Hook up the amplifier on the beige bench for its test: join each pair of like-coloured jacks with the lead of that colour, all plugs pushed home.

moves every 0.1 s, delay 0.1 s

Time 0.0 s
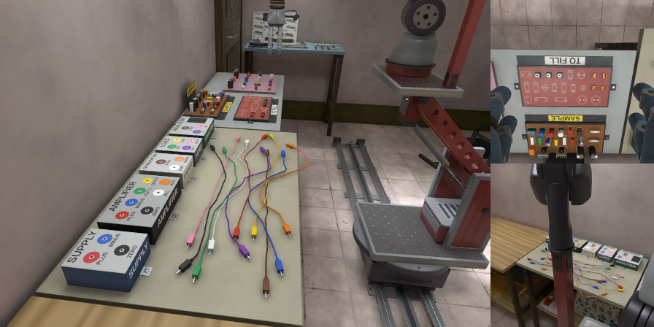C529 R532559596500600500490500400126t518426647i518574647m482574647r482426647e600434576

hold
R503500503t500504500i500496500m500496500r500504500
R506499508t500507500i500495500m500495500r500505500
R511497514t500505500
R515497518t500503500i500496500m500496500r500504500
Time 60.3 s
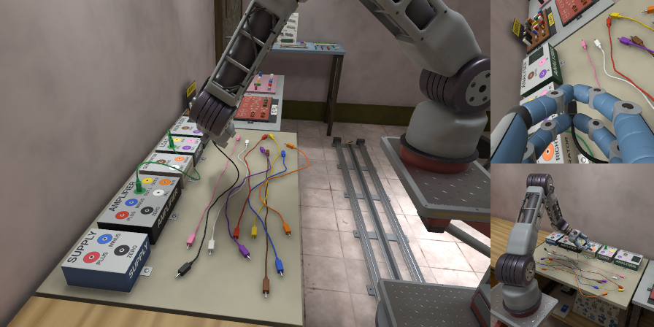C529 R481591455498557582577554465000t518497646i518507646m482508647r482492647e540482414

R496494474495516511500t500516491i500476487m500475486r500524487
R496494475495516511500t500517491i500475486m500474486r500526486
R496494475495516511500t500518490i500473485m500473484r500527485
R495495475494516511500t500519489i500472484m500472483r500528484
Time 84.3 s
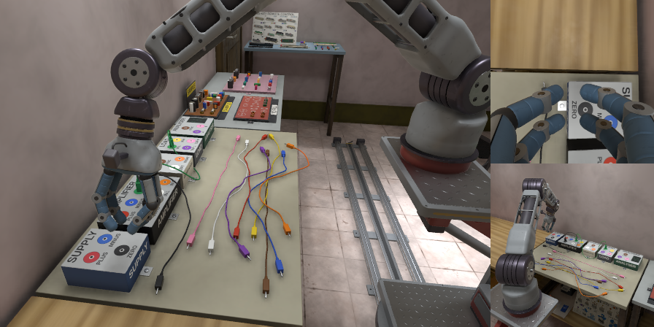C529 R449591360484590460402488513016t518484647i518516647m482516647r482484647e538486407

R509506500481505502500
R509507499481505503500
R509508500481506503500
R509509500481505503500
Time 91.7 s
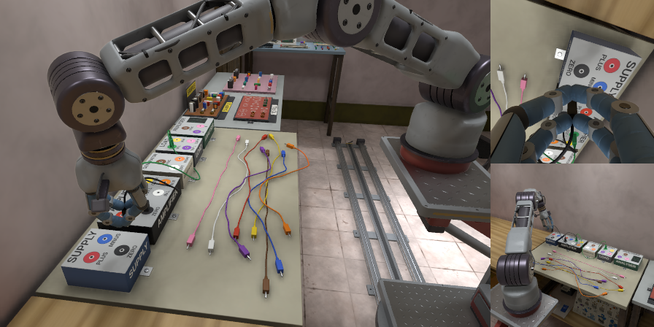C529 R444590364492594532402498480000t518496645i518504646m482507647r482492647e533512385

R488509496507498500500
R493504498
hold
hold
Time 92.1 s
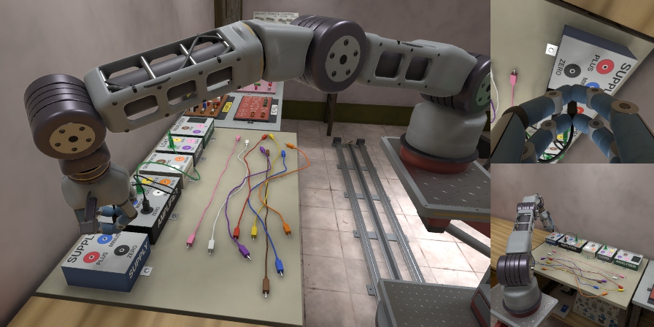C529 R441592363491592538402500478000t518496645i518504646m482507647r482492647e530524382

hold
R500505497
R501509494
R501514493500500499500
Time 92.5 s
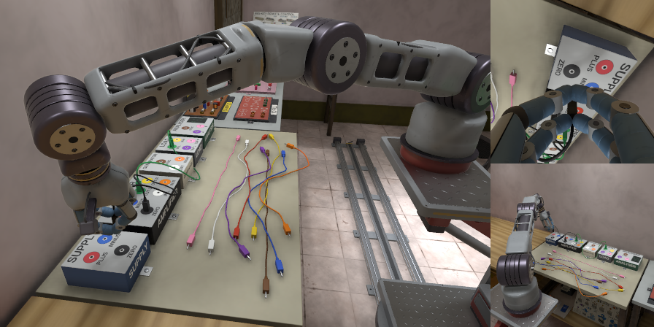C529 R441594362491592538402500478000t518496645i518504646m482507647r482492647e530525382

R501514494
R500515496
R501513498
R500511499
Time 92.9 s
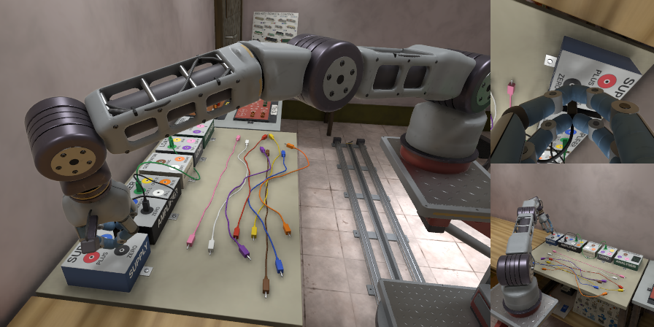C529 R441600361492592538402500478000t518496645i518504646m482507647r482492647e530531380

R500508500
R500506500
R500506500
R500507500
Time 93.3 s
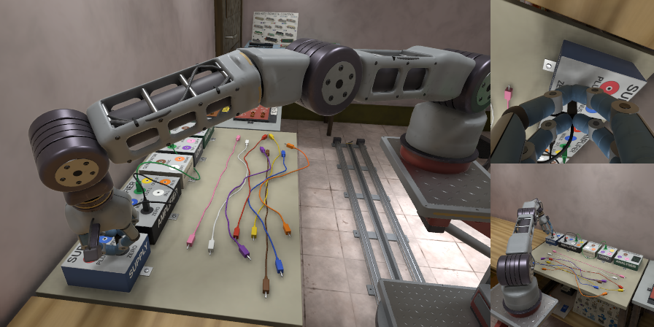C529 R442603361492592538402501478000t518496645i518504646m482507647r482492647e530532380

R500507500
R500505499
hold
R500503500
